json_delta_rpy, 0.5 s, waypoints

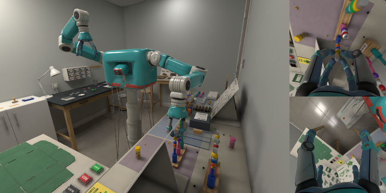R 350 -60 517, 0 0 -100, 0 100 0, 126, tips 0 -73 123, 72 0 123, 0 72 123, -72 0 123. L 428 561 160, 16 0 -99, -88 45 -15, 20, tips 0 17 123, 17 0 124, 0 -17 123, -17 0 123. Base. Camera 935 734 496, -80 -52 -29, -53 85 -5

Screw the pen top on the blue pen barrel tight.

{"right": {"position": {"x": 0.2, "y": 0.0, "z": -0.1}}, "left": {"position": {"x": 0.3, "y": 0.2, "z": 0.3}, "rotation": {"roll": 0.2, "pitch": 0.0, "yaw": -0.1}, "grip": 0.06, "thumb": {"thumb_x": 0.0, "thumb_y": -7.2, "thumb_z": 0.1}, "index": {"index_x": -8.2, "index_y": 0.0, "index_z": -0.3}, "middle": {"middle_x": 0.0, "middle_y": 7.1, "middle_z": 0.2}, "ring": {"ring_x": 7.8, "ring_y": 0.0, "ring_z": -0.3}}}
